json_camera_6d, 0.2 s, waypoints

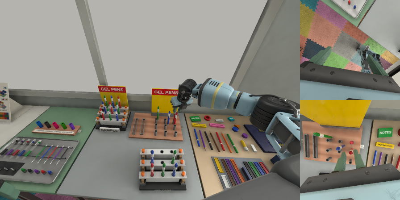R 173 66 733, -7 61 79, 97 -14 19, 25. L -448 280 314, -1 81 59, 96 -16 22, 110. Base. Head -16 36. Camera 648, 0 -81 -59
{"right": {"position": [0.173, 0.066, 0.733], "rotation": [-0.222, -0.780, 0.585, 0.973, -0.137, 0.186], "gripper": 0.025}, "left": {"position": [-0.448, 0.280, 0.314], "rotation": [-0.274, -0.572, 0.773, 0.962, -0.157, 0.224], "gripper": 0.110}, "base": [0.000, 0.000, 0.000], "head": [-0.278, 0.630]}

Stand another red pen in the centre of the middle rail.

{"right": {"position": [0.174, 0.085, 0.748], "rotation": [-0.231, -0.780, 0.582, 0.971, -0.143, 0.193], "gripper": 0.025}, "left": {"position": [-0.447, 0.280, 0.315], "rotation": [-0.275, -0.566, 0.777, 0.962, -0.162, 0.222], "gripper": 0.110}, "base": [0.000, -0.001, 0.000], "head": [-0.279, 0.631]}
